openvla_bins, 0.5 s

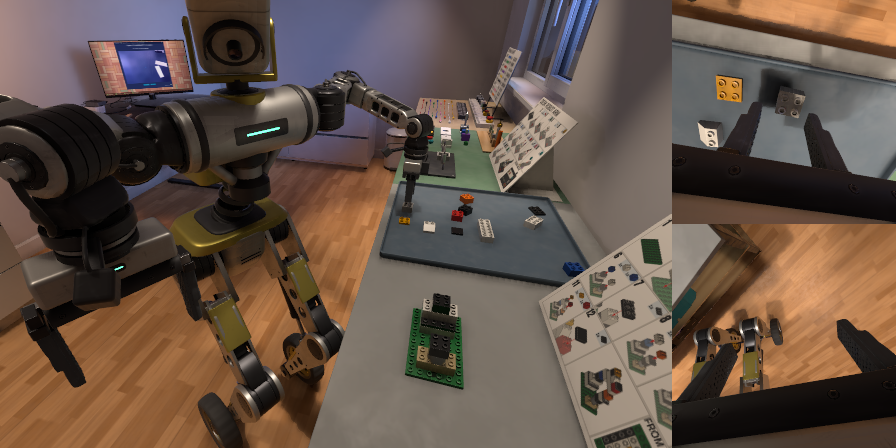R -213 123 367, -1 86 52, -70 36 -61, 110. L 227 -92 1042, -1 86 51, 32 -48 82, 48. Base. Camera 520, 1 -86 -51

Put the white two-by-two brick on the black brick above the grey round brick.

128 128 128 128 128 128 255 128 134 136 128 128 128 110 128 128 128
